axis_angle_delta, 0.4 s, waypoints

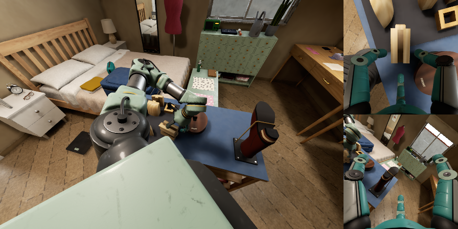R 462 -170 489, 43 90 -7, 90 -43 6, 142, tips 0 -82 147, 71 41 147, -71 41 147. L 290 388 148, -17 38 -91, 57 79 23, 75, tips 0 42 146, 37 -21 147, -44 -26 147. Base. Head 58 49. Camera 66 66 688, 35 56 -76, 85 -53 0

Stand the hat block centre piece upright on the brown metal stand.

right position: 0.0 0.0 0.0
left position: 0.0 0.0 0.0; gripper: 9.7; thumb: 0.0 0.0 0.0; index: 0.0 0.0 -0.1; middle: -3.0 -1.8 -0.7
base: 0.0 0.0 0.0
